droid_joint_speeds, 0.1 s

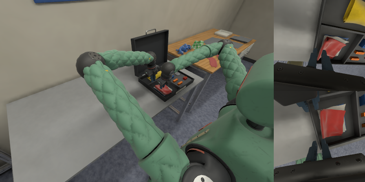R joints 106 55 -105 137 -97 91 -99, 561 -227 136, 17 -18 -97, -2 -98 18, 14. L joints 109 7 -111 95 -59 64 75, 664 -231 135, -18 -16 -97, -2 -99 16, 14. Torso joints 597. Base. Camera 144 409 772, 54 -48 -69, -64 -77 4

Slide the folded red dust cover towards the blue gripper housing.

[-0.08, 0.00, -0.07, -0.03, -0.09, 0.07, 0.19, 0.82, -0.08, -0.19, -0.05, -0.16, -0.08, 0.09, -0.19, 0.82, 0.000, 0.000, 0.000, 0.00]
